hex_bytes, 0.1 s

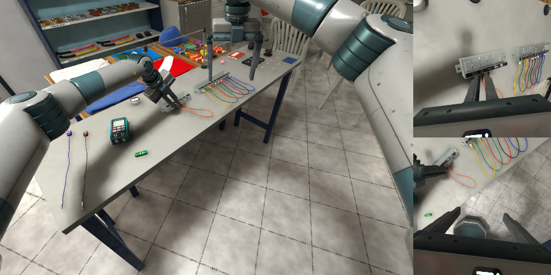R 82 308 597, 0 100 0, 100 0 3, 128. L -138 513 720, 34 88 34, 60 -48 64, 14. Camera 537, 0 71 70, 100 0 0

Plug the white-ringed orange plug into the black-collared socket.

7F680D7FB8008008010007F68027FB8007FF801D8E
